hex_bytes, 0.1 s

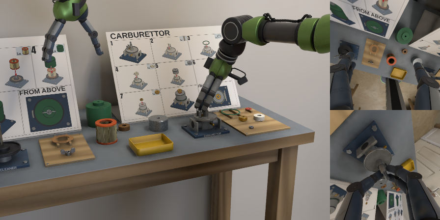R 102 344 1109, -46 84 -28, -7 -35 -93, 4, tips 0 -11 145, 12 11 147, -12 10 146. L -246 184 1074, -2 100 3, 82 0 57, 126, tips 0 75 145, 12 -74 147, -12 -74 147. Base. Camera 423, 0 31 95, 100 1 0

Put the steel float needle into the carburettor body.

7E980176E85780B882CAF80078D8008008847F4800873800800800800800800800000800800800800800800800800800800800800
